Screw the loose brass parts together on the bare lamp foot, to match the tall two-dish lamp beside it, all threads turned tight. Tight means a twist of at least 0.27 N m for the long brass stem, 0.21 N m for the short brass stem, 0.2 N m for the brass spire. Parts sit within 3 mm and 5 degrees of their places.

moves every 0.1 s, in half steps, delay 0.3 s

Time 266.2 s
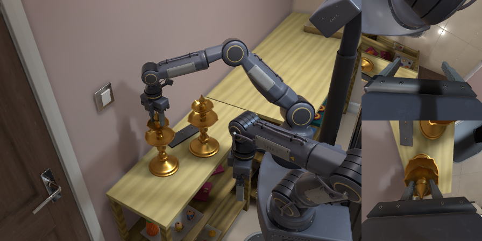C538 R460734541500600500583500445040e537662547 L532719440500600500475500403110e584650383

R503498501500392500500
R502498499498392501500
R503500501498392501500
R503500501501394502500
R503498501501392502500
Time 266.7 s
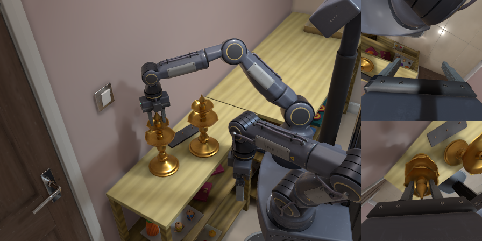C538 R460734541500600500587500549040e537665553 L532719440500600500475500403110e584650383

R502498499500392500500
R503498501500398500500
R503498501500434500500
R503498501
hold
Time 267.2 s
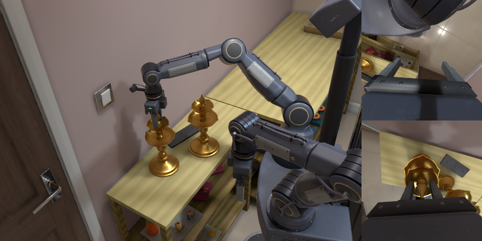C538 R460734541500600500509500600040e537667558 L532719440500600500475500403110e584650383

hold
R502498499500500500460
hold
hold
hold
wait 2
